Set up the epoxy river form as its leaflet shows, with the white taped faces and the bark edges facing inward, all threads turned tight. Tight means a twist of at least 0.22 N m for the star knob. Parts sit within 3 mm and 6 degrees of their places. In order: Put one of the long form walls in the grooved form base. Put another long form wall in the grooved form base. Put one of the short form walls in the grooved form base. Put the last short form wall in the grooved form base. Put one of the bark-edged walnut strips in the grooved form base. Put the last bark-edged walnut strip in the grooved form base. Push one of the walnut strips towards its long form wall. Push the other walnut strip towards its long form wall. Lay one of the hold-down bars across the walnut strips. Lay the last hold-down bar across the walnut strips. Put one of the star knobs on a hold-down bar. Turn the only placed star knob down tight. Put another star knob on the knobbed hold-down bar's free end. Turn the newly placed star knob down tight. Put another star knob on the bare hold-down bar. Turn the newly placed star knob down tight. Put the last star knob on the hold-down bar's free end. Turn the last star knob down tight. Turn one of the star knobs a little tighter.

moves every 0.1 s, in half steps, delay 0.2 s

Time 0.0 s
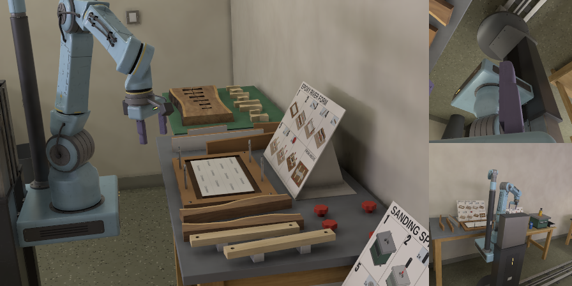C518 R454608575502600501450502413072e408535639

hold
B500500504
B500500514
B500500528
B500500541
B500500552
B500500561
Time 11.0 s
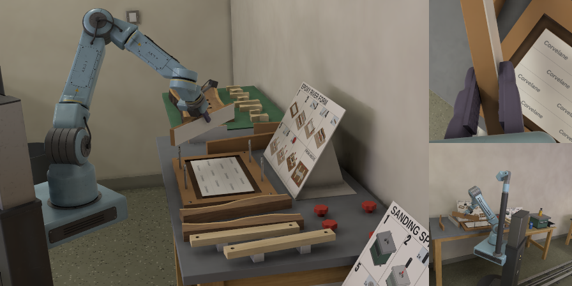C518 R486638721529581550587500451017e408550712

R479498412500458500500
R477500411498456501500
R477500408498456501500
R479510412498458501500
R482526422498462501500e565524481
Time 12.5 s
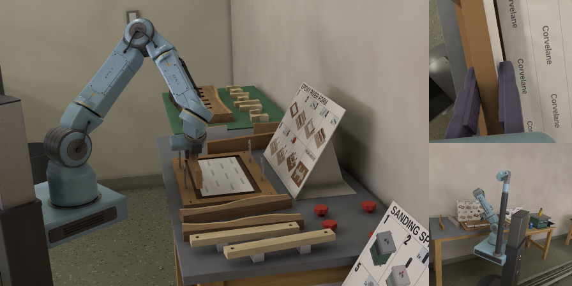C518 R477655681490582557599500516017e441560699

R500522497503502500500
R502526499
R502526499503500500500
R501522502
R500516500
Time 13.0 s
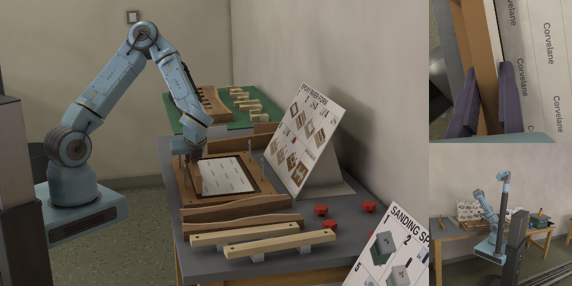C518 R477659681491581558599500516017e445564699

R496506498
R495502496
R498502497
R502504496
R502504496
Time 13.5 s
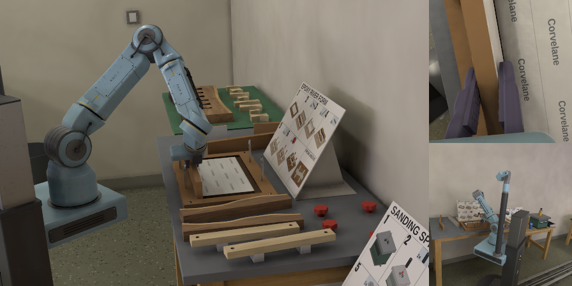C518 R476663680490581558599500516017e447566699

R502506496497500500500
R500506497
R500508500497500500500
R500506500
R500504500
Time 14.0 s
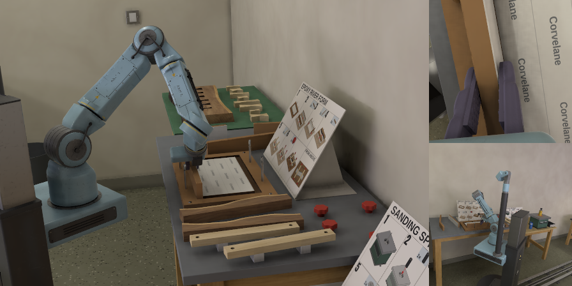C518 R477664681491582557599500516017e447567700

hold
hold
R500502500500500500510
R500502500500500500509
hold
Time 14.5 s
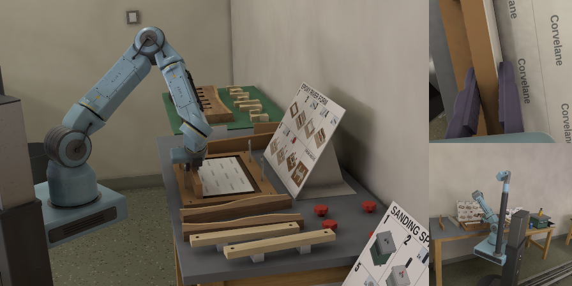C518 R477665681491582556599500516019e448567701

hold
R502496499
R503490500
R503476500
R502460499e474476498
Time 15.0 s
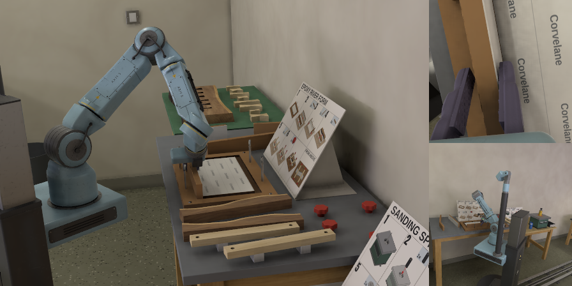C518 R477665681491582557599500516026e447567700

R500440500e461464496
R502422503498502501500
R511426519496512501540
R529446545490530502540
R542470566486542505540
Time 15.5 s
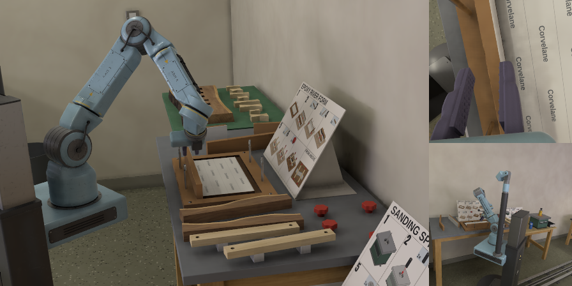C518 R478648682493583555599500512027e435556699

R549486576487550502537e450502555
R550494578488552501500e457512560
R550496578490552500500e460516558
R549494573493552497500e462518554
R549494576497554495500e463524555
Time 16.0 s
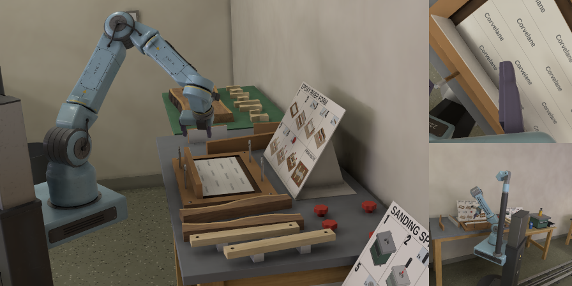C518 R491643702514589544594502467072e421556712

R549496576498554494500e467530557
R550494575500552493500e470536558
R550494575503552490500
R551494576505552489500
R549494573508550490500
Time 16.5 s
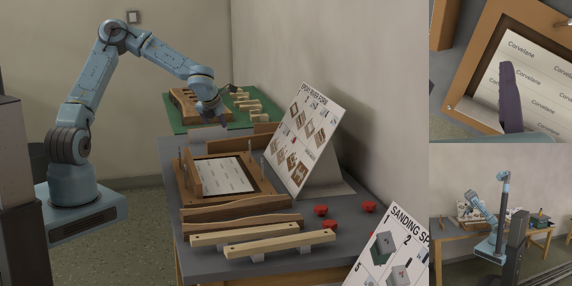C518 R504641723538588530566497425072e412564727

R547494570509548489500
R538494557509538489500
R526498540506526491500
R515500518503514493500
R506500508
